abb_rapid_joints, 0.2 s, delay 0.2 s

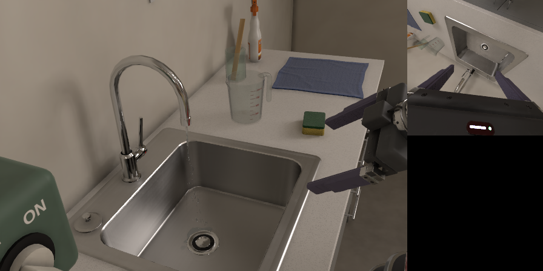R joints -60 -19 123 -50 75 -116, 361 189 1166, 69 -29 -66, 0 92 -40, 127. Camera 274 803 1581, 40 -75 -52, -90 -43 -7
MoveAbsJ [-60.4,-19.0,123.5,-50.3,75.3,-115.8], vmax, fine, tool0;
g_MoveTo 126.9;

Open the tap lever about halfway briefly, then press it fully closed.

MoveAbsJ [-49.5,-16.1,120.8,-46.2,69.8,-109.1], vmax, fine, tool0;
g_MoveTo 108.5;
